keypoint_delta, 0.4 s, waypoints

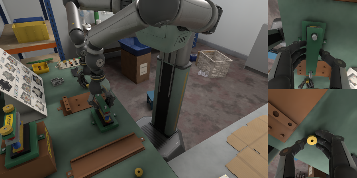R -293 577 858, -4 100 1, -97 -4 23, 25, tips 0 -23 145, 23 18 146, 0 20 147, -23 16 146. L -148 504 575, 1 100 -1, -87 1 -49, 32, tips 0 26 145, 23 -24 146, 0 -24 147, -23 -24 146. Base. Camera 600, 0 58 81, 100 0 0

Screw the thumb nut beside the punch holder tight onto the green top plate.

R502432495496499501504500498t500501500i500499500m500497499r500500500 L500467500492500495510500505t500505500i500496500m500495500r500495500 B500500500
